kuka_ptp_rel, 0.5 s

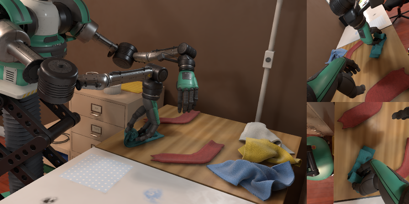R joints 76 23 -77 83 70 -99 19, 456 -78 213, -55 -46 -70, 54 44 -72, 16, tips 15 31 125, 21 62 126, 4 62 125, -12 63 122, -27 65 109. L joints 59 27 -37 78 74 -81 -48, 586 113 262, 1 0 -100, -25 97 0, 42, tips 15 -18 124, 21 -75 125, 4 -75 126, -13 -76 122, -27 -78 109. Torso joints 201. Base. Camera 748 -1023 670, -22 92 -33, 97 25 7

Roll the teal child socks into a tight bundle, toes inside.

R: PTP_REL {A1 -1.16, A2 3.67, A3 1.54, A4 5.69, A5 -1.97, A6 4.59, A7 1.10}
R: GRIP(20.4)
R: SET_thumb({thumb_x -0.1, thumb_y -2.2, thumb_z 0.1})
R: SET_index({index_x 0.0, index_y 1.2, index_z 0.0})
R: SET_middle({middle_x 0.0, middle_y 1.1, middle_z 0.0})
R: SET_ring({ring_x 0.0, ring_y 0.9, ring_z -0.3})
R: SET_little({little_x -0.1, little_y 0.9, little_z 0.0})
L: PTP_REL {A1 0.01, A2 -0.01, A3 0.01, A4 -0.05, A5 0.01, A6 0.00, A7 -0.04}
